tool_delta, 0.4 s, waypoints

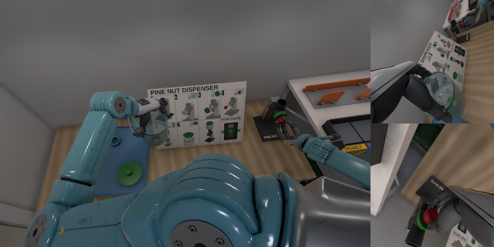R 398 700 461, -14 1 99, -15 99 -3, 26, tips 1 24 122, 22 62 124, 4 68 124. L -127 570 381, 0 100 1, -58 0 -82, 96, tips 16 13 123, 21 -105 124, 4 -100 126. Base. Camera 836, -2 84 55, 100 3 0

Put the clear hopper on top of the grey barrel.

R499500506501501501486t505511499i499495499m500497500 L496497502500500500489t499481504i500507502m500506500 B500500500
